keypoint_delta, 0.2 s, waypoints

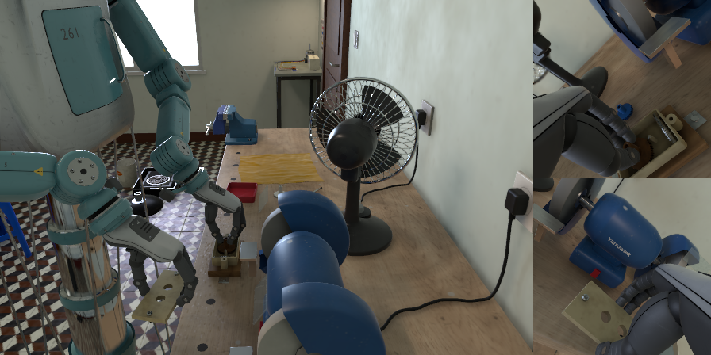R -170 440 554, 0 100 0, 98 0 -22, 49, tips 15 13 124, 21 77 125, 5 77 125. L -103 521 843, 0 100 0, -100 0 -3, 7, tips 15 -34 124, 21 -55 126, 4 -56 125. Base. Camera 577, -1 41 91, 100 2 0

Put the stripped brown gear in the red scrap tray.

R500500500514500497486500503t501518498i499488498m499493499 L500500500504500501495500501t500499500i500503499m499500500 B500500500
